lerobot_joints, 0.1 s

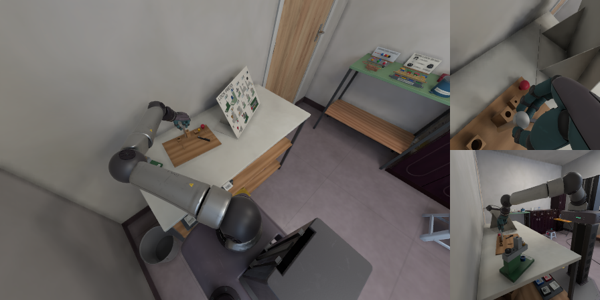R joints -27 81 -73 66 43 54 58, 683 -148 117, 0 0 -100, 17 -99 0, 18, tips 16 31 124, 24 65 125, 6 64 124, -10 41 57, -21 40 52. Torso joints 729. Base. Camera 0 106 806, 46 -39 -80, -65 -76 0
{"j1.pos": -27.3, "j2.pos": 81.2, "j3.pos": -72.5, "j4.pos": 65.6, "j5.pos": 42.9, "j6.pos": 54.3, "j7.pos": 58.3, "grip.pos": 19, "thumb_x.pos": 15.5, "thumb_y.pos": 30.8, "thumb_z.pos": 123.7, "index_x.pos": 23.8, "index_y.pos": 64.8, "index_z.pos": 125.2, "middle_x.pos": 6.2, "middle_y.pos": 63.7, "middle_z.pos": 124.3, "ring_x.pos": -9.6, "ring_y.pos": 40.6, "ring_z.pos": 57.0, "little_x.pos": -21.2, "little_y.pos": 40.4, "little_z.pos": 51.6, "t1.pos": 728.6, "forward.pos": 0.0, "left.pos": 0.0, "turn_left.pos": 0.0}

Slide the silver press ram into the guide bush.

{"j1.pos": -27.3, "j2.pos": 81.1, "j3.pos": -72.5, "j4.pos": 65.6, "j5.pos": 42.9, "j6.pos": 54.4, "j7.pos": 58.2, "grip.pos": 3, "thumb_x.pos": 17.5, "thumb_y.pos": 48.7, "thumb_z.pos": 117.6, "index_x.pos": 21.8, "index_y.pos": 53.3, "index_z.pos": 121.7, "middle_x.pos": 6.1, "middle_y.pos": 55.7, "middle_z.pos": 121.3, "ring_x.pos": -10.1, "ring_y.pos": 42.1, "ring_z.pos": 56.1, "little_x.pos": -20.8, "little_y.pos": 40.3, "little_z.pos": 51.5, "t1.pos": 728.6, "forward.pos": 0.0, "left.pos": 0.1, "turn_left.pos": 0.0}
